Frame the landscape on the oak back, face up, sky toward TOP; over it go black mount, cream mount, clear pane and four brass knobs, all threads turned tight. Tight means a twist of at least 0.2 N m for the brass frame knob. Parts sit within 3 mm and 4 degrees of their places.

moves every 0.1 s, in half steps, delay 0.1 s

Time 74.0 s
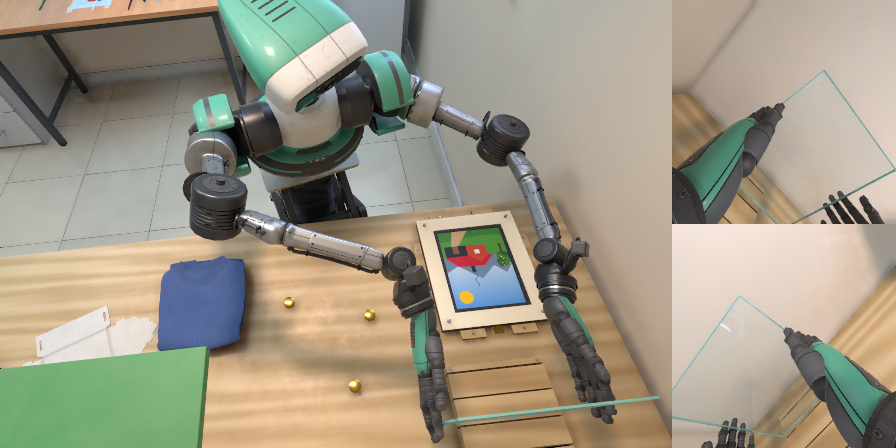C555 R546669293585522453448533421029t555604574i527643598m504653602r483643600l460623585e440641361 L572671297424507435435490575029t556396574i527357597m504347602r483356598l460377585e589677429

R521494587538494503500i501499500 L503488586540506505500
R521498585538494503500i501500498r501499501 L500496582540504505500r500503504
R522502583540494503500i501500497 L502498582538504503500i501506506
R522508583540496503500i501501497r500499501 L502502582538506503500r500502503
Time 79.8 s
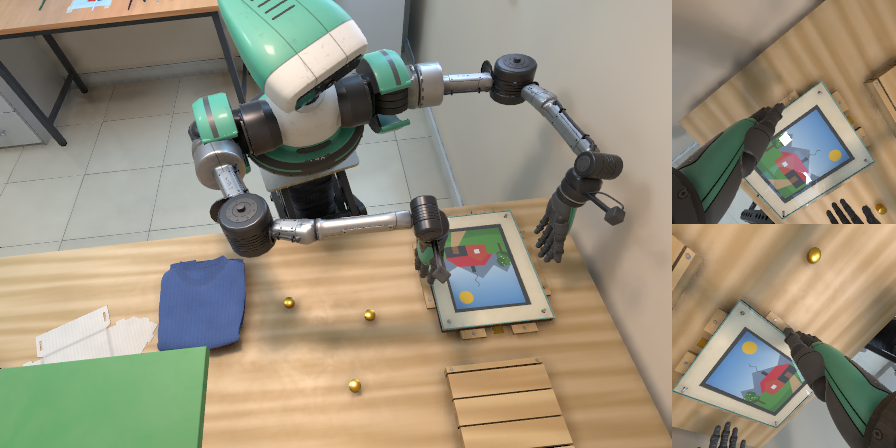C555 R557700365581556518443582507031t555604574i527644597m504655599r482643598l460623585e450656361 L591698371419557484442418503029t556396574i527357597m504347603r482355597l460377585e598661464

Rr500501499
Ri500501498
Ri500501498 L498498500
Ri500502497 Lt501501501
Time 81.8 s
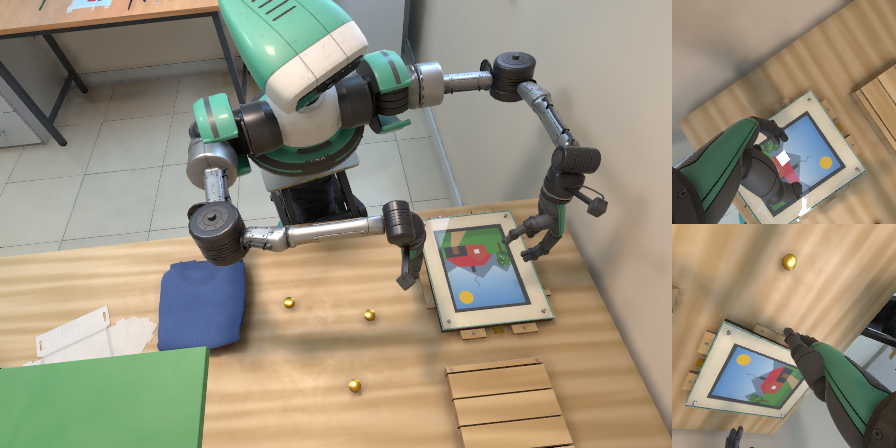C555 R545698361587549506452583527029t555604574i527641600m505653602r482645597l460623585e434657356 L586697366432569474428431508063t515491624i524416625m506410625r490460566l479461560e598660466

R398488471531554484500 L446486456475486447500t500496500i500504500m500510500
R400486471529554485500 L445484454473486447500t500498500m500505500
R400486469529552485500 L447484453473486447500t500501500i499500500m501500500
R402484468529552485500 L447484453473486447500t500491499i499505500m500503499r500500498l500500499
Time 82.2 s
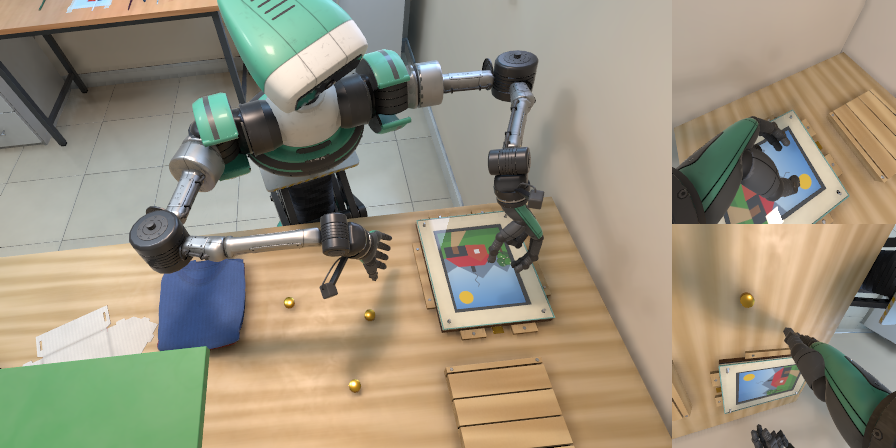C555 R524695354590539480479578559029t555604574i527641600m505653602r482645597l460623585e406660356 L576694356465581454407465510045t515484624i524423625m506423625r490460566l479461560e598658461

R402484468531552484500 L447486453473486447500t500499500i500501500m500502500r500500499l500500499e483480407
R402484470531554484500 L447488453473486449500t500493500i500504500m500504500e475480397
R402486470529554485500 L452488456474488451500t500503501i500498501m500500501r500500501l500500501e469486398
R404486468529552485500 L458490463477490458500i500498500e466490410
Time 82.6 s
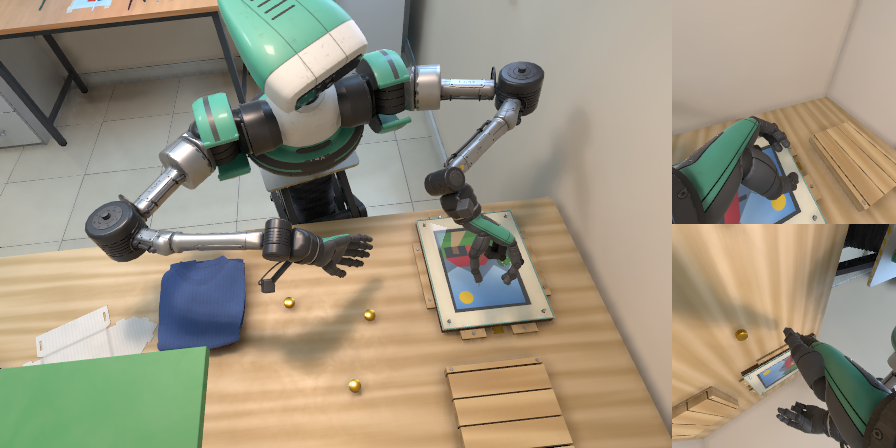C555 R503691347581536454515563576029t555604574i527641600m505653602r482645597l460623585e381663366 L566691346500576435400503504039t515480624i524426625m506425625r490460565l478461559e595654443

R406484468529552485500 L471492472482492469500e469494431
R406482468529554485500 L481494482489494482500t500502500e476498454
R404484470529554485500 L492500494496496491500
R406482468529554485500
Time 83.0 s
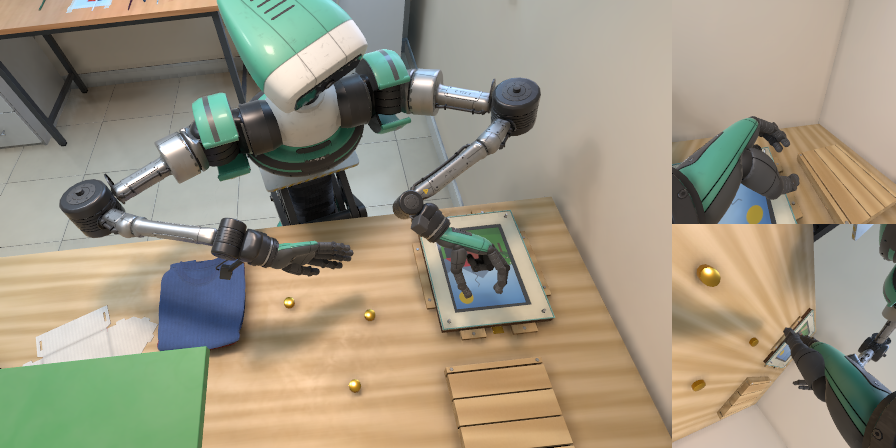C555 R482689340564539434551543574029t555604574i527641600m505653602r482645597l460623585e363663382 L560689340520565427403526496042t515482625i523424625m506424625r490460566l478461560e588653428

R405482466529554485500
R405482466529554485500
R405482466529554485500
R409482465529552485500
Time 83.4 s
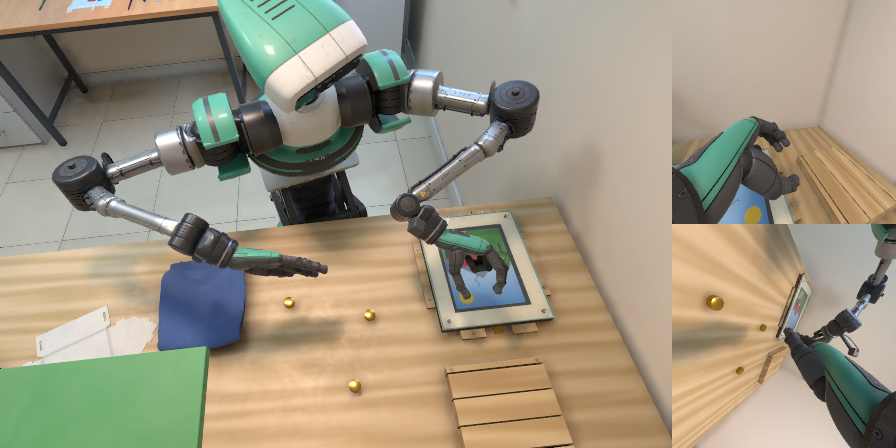C555 R463686334543547423578523558029t555604574i527641600m505653602r482645597l460623585e353663400 L560689339522564426404527495043t515482625i523424625m506424625r490460566l478461560e588653427

R413484466527548485500e483508549
R425486471524542488500e489508540
R443488479517532492500
R464492486511520495500
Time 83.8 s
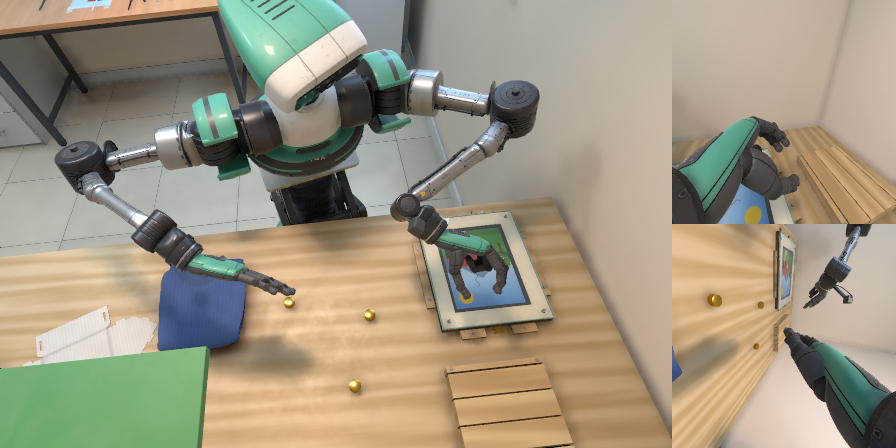C555 R441682327519561423597502525029t555604574i527641600m505653602r482645597l460623585e349664411 L560689340522564426404527495043t515482625i523424625m506424625r490460566l478461560e588653427

R484496494506510499500
hold
hold
R500498500498500500500
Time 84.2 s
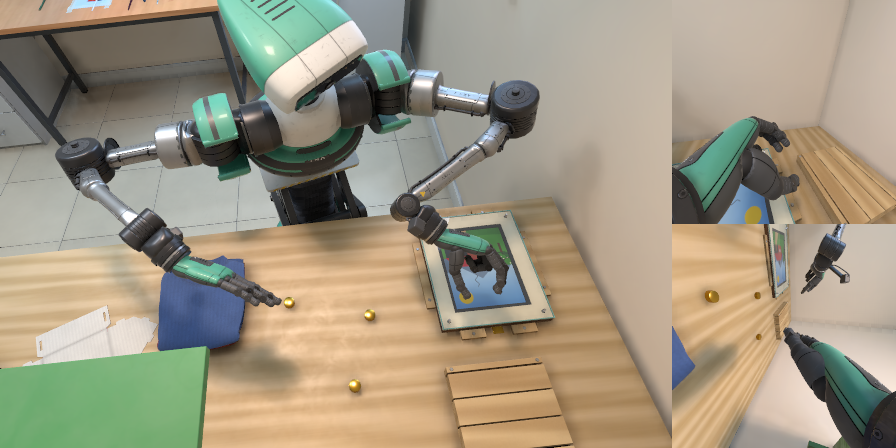C555 R436682325513565425599499516029t555604574i527641600m505653602r482645597l460623585e349664413 L560689340522564426404527495043t515482625i523424625m506424625r490460566l478461560e588653428

hold
B500501498
B498503487
B495508469
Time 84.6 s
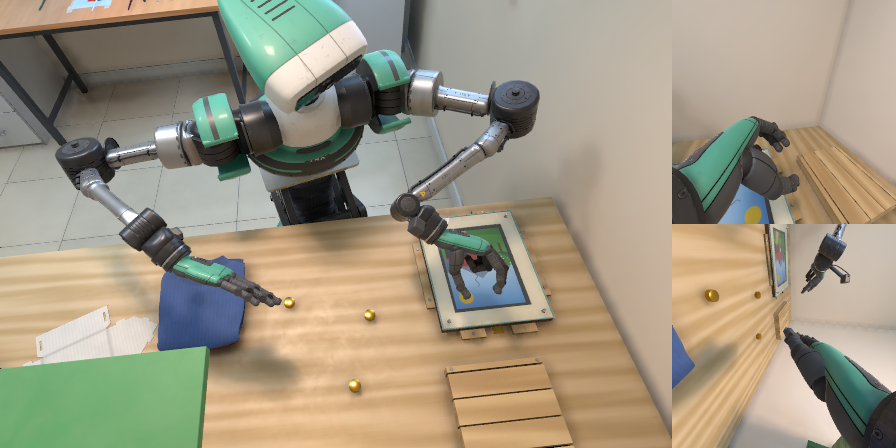C555 R436682325513564424599499516029t555604574i527641600m505653602r482645597l460623585e349664413 L559689339522564426404527495043t515482625i523424625m506424625r490460566l478461560e588653427

B492512451
L499496504 B490515441
B490515440
B491514447
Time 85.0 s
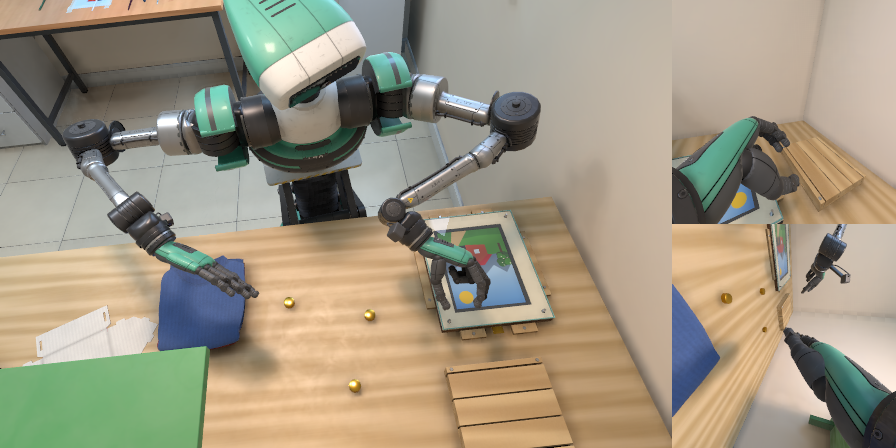C555 R424682332505564423600499505029t555604574i527641600m505653602r482645597l460623585e346664433 L549689334514564425404527505043t515482625i523424625m506424625r490460566l478461560e586653417

B494510460
B497505478
hold
R500502498
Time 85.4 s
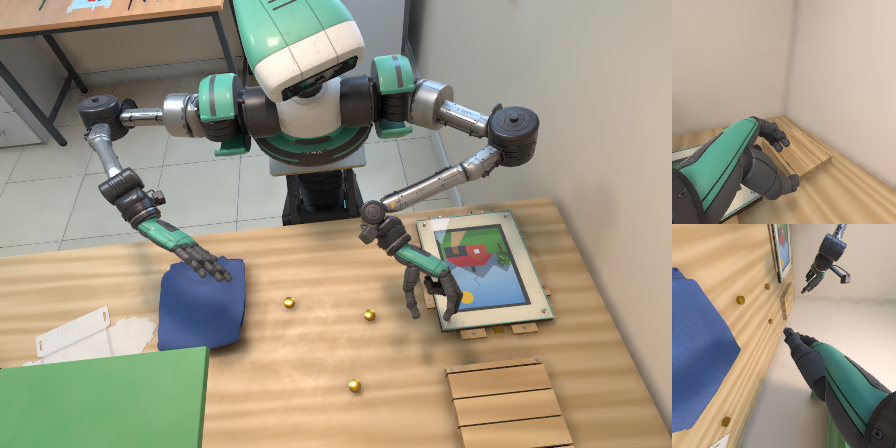C555 R410681345494564423600499491029t555604574i527641600m505653602r482645597l460623585e346664451 L533689328503564423406527519043t515482625i523424625m506424625r490460566l478461560e582653406

hold
hold
L490502494506500501500
L477508481516502500500
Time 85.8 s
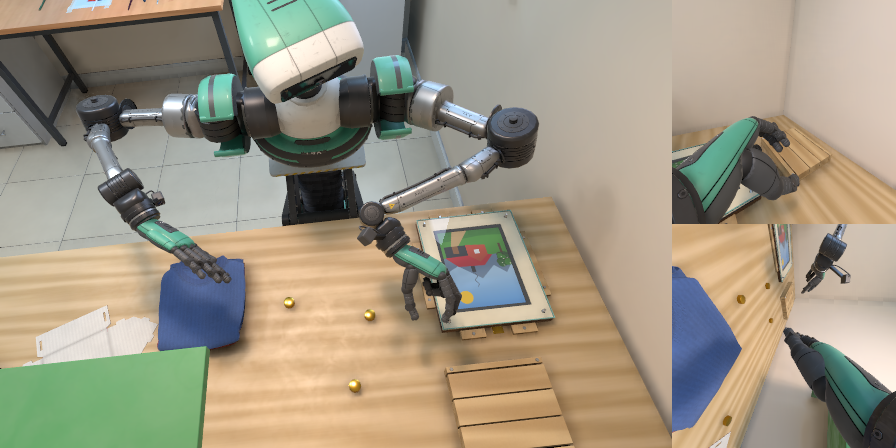C555 R410682344494564423600499491029t555604574i527641600m505653602r482645597l460623585e346664451 L533689328503564423406527519043t515482625i523424625m506424625r490460566l478461560e582653406

L457516465531504501500
L439522453543506500500
L427526444551506500500e417490440
L421528439554506501500e400494438
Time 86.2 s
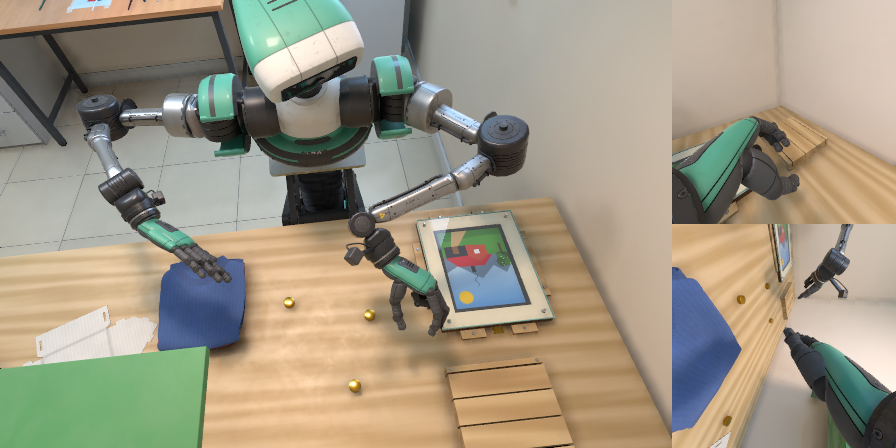C555 R410682344494564423600499491029t555604574i527641600m505653602r482645597l460623585e346664451 L524693322502579438406523526043t515482625i523424625m506424625r490460566l478461560e574653399

L417528438556508501500e387502441
L419532439556508501500e374510448
L428534443549508500500
L439536451541506500500
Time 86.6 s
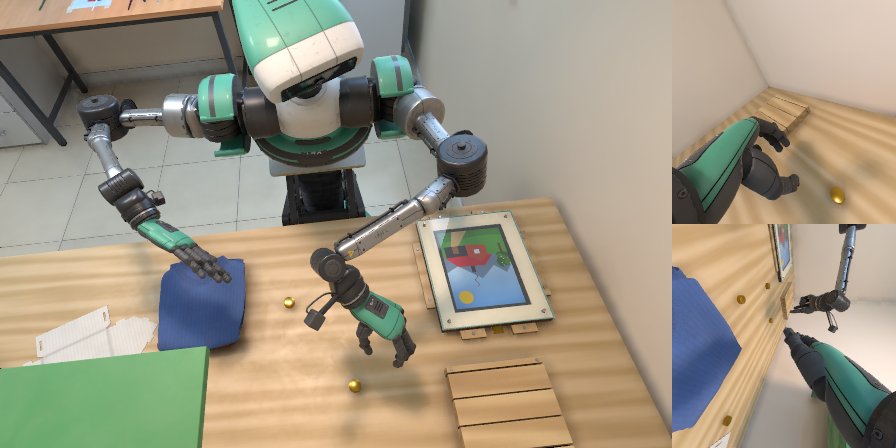C555 R410682344494564423600499491029t555604574i527641600m505653602r482645597l460623585e346664451 L507700311500597475408510538043t515482625i523424625m506424625r490460566l478461560e550653387

L455540466529504501500
L472542478519502502500
L489538488508502500500
L497528497
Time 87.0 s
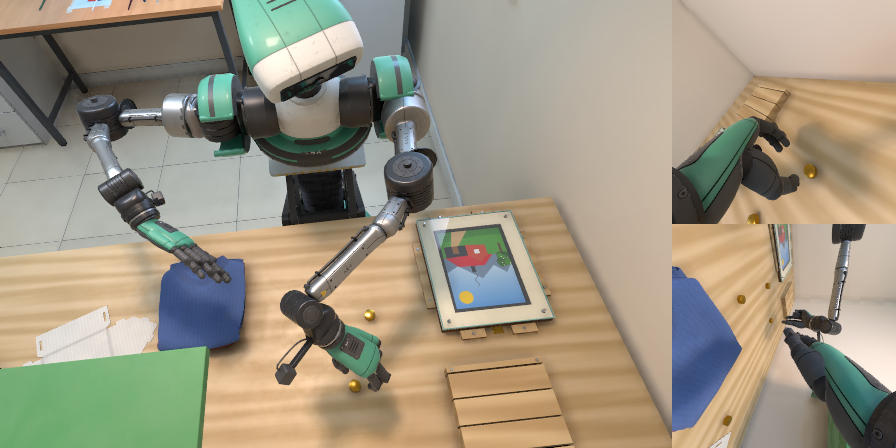C555 R410682344494564423600499491029t555604574i527641600m505653602r482645597l460623585e346664451 L496709304500600499409500542043t515482625i523424625m506424625r490460566l478461560e526659384

L500514500
hold
hold
hold
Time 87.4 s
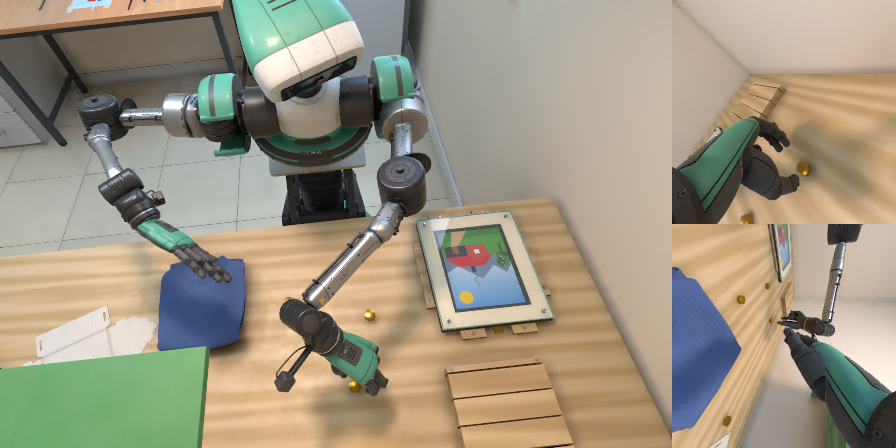C555 R410682344494564423600499491029t555604574i527641600m505653602r482645597l460623585e346664451 L496713304500600500410500543043t515482625i523424625m506424625r490460566l478461560e525661384

hold
L502500500
hold
L502500500
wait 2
L497518503
L493536506502500500500
L491544504
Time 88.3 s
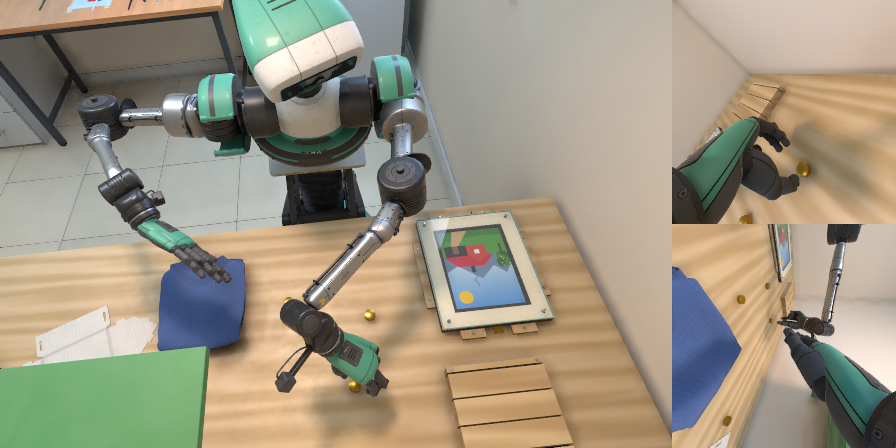C555 R410682344494564423600499491029t555604574i527642600m505653602r482645597l460623585e346664451 L496714304500600500410500543043t515482625i523424625m506424625r490460566l478461560e525662384

L495540503
L497534503e498528500
L500528502
L500524502
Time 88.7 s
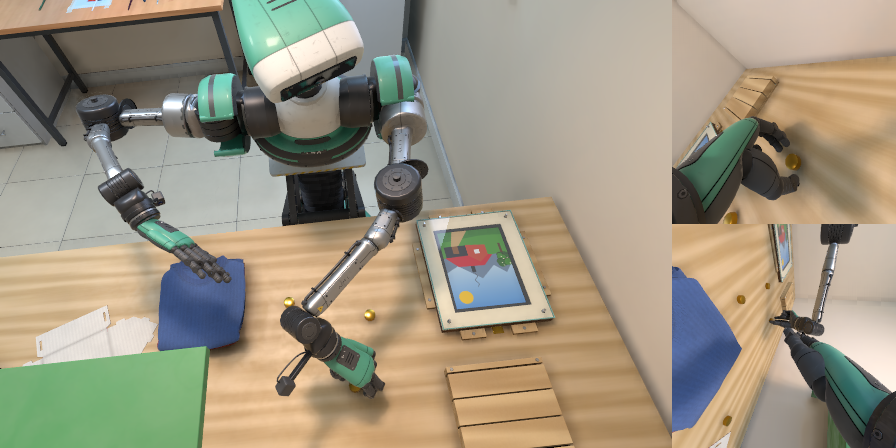C555 R410682344494564423600499491029t555604574i527642600m505653602r482645597l460623585e346664451 L495723305500600500410500543043t515482625i523424625m506424625r490460566l478461560e523667384

L502518500
hold
L500508500
hold
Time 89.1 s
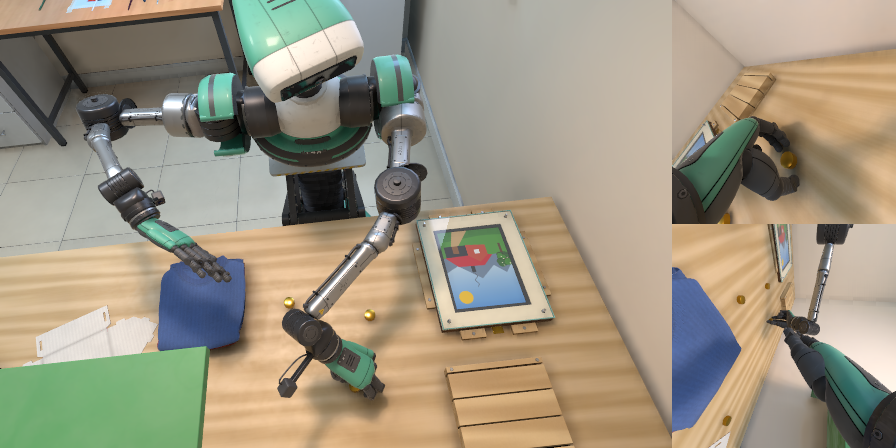C555 R410682344494564423600499491029t555604574i527642599m505653602r482645597l460623585e346664451 L495726305500600500410500543044t515483624i523424625m506424625r490460566l478461560e523669384

hold
L498500500t501495500i500504500m500505500
L496496501
L496494499t500495500i500504500m500505500
Lt500495500i500504500m500505500
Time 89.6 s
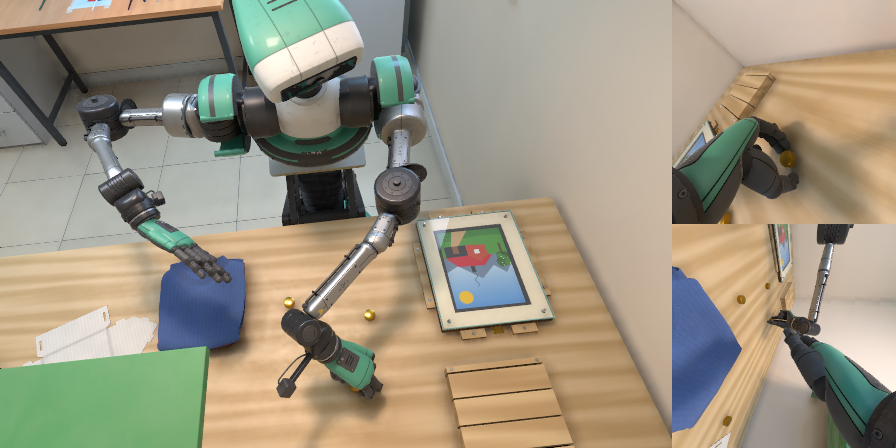C555 R410682344494564423600499491029t555604574i527642599m505653602r482645597l460623585e346664451 L494726305500600501410499543036t515479624i523427625m506429625r490460566l478461560e523669384

Ri500502497 Lt500496500i500504500m500505500
Lt500496500i500504500m500505500
Lt500496500i500504500m500505500
Lt500496500i500504500m500505500
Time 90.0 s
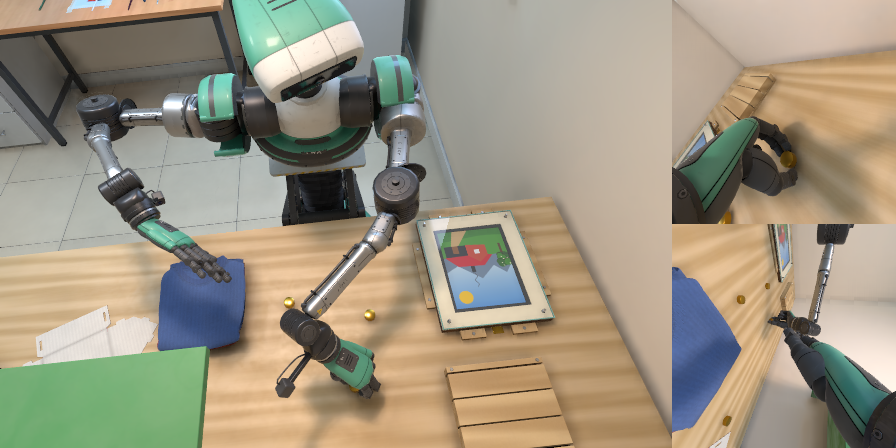C555 R410682344494564423600499491029t555604574i527641600m505653602r482645597l460623585e346664451 L494725305500600500410500543026t515474624i523432625m506434626r490460566l478461560e522669384

Lt500495500i500504500m500506500
Lt500495500i500504501m500506500
Lt500500499i500504500m500500499
Lt500494498i500501499m500503498l501500499
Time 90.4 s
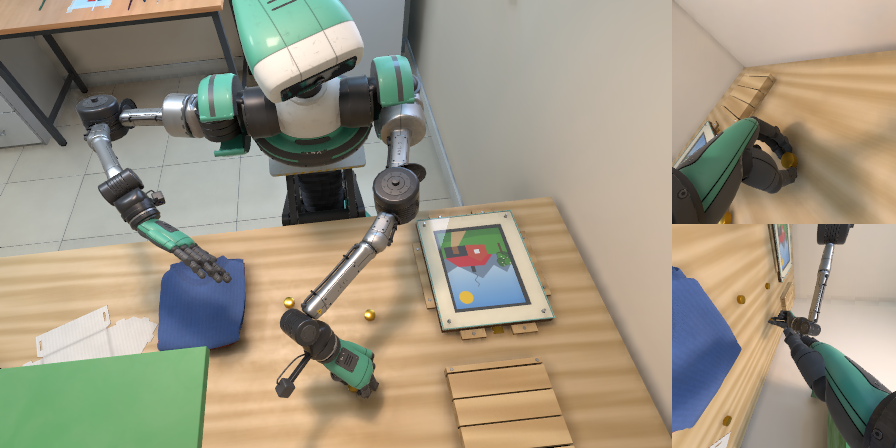C555 R410682344494564423600499491029t555604574i526641600m505653602r482645597l460623585e346664451 L494725305500600500410500543020t515472625i524436626m506439626r490460566l478461560e522669384

L500492500t501485496i499504498m500506497r500500498l501500497
L500484500t502479494i499506497m500509496r500500497
L502470501t501485496i499506498m500508497
L503458503498498500500i499507498r500500497l501500497
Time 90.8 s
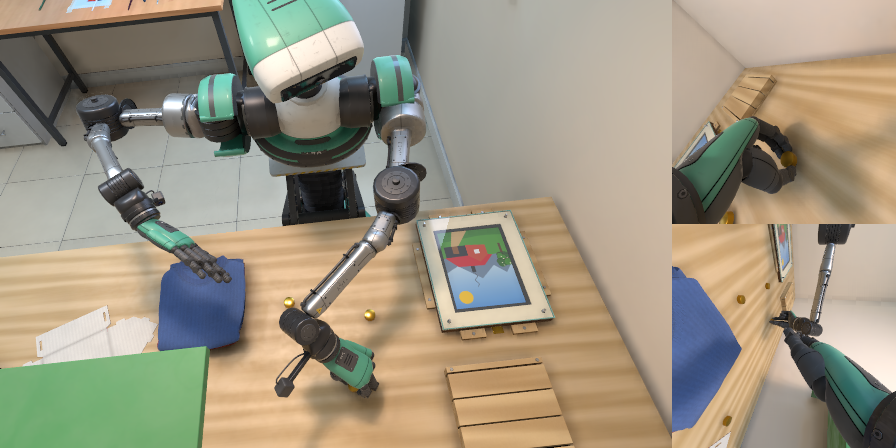C555 R410682344494564423600499491029t555604574i526641600m505653602r482645597l460623585e346664451 L494723305500600501410500543017t516469624i524435625m507439625r490460564l479461557e522668384

L512448507492492502500r500500497
L525446517486486503500
L542448529477478508500t501485496i499508498m499509497r500500497l500500498
L557448540468470512500t501483495i499509498m499510496l500500498
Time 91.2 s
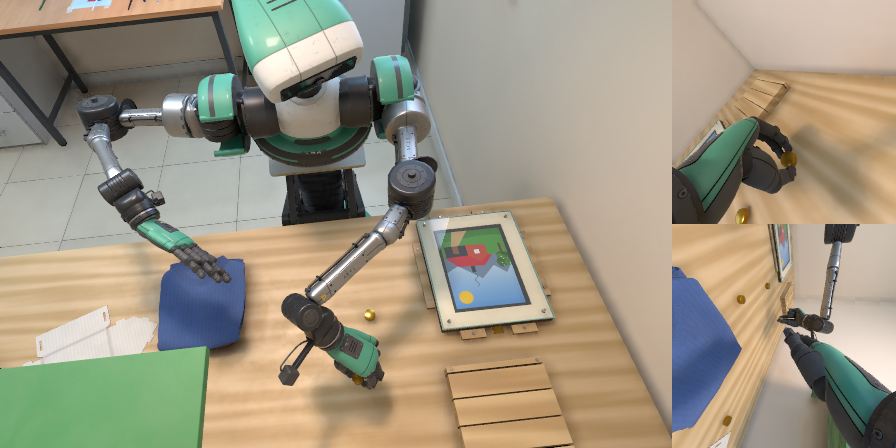C555 R410682344494564423600499491029t555604574i526641600m505653602r482645597l460623585e346664451 L498712307498600493407501536017t516469624i524435625m507439625r490460561l479461555e529664383

L567450547462462513500t501481493i498510497r500499497l500500498e612484520
L570450551460458512500t502480493m500510495l500499498e602486529
L570454551462458511500e590494531
L570458551466458512500r499499499e576500531
